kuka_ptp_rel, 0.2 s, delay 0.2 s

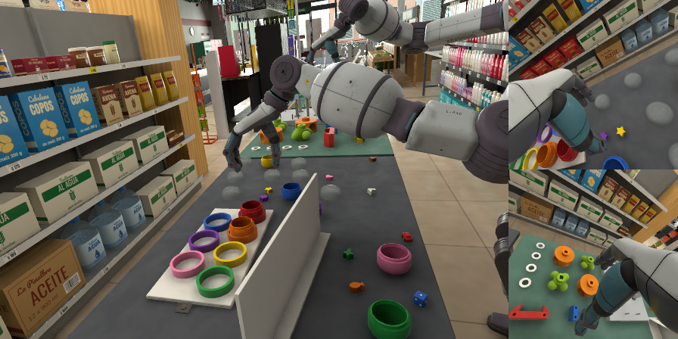R joints 104 22 -67 101 47 -98 67, 763 58 272, 0 0 -100, 100 0 0, 119, tips 21 -14 152, 30 130 154, 6 130 155. L joints 40 59 2 96 41 -78 31, 698 654 105, 0 0 -100, -89 -46 0, 82, tips 21 -6 153, 30 -109 154, 5 -109 154. Torso joints 466. Base. Camera 179 1320 402, 58 -73 -35, -80 -58 -12

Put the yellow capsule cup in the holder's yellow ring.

L: PTP_REL {A1 4.65, A2 -3.54, A3 -4.41, A4 0.64, A5 -4.68, A6 -3.96, A7 4.31}
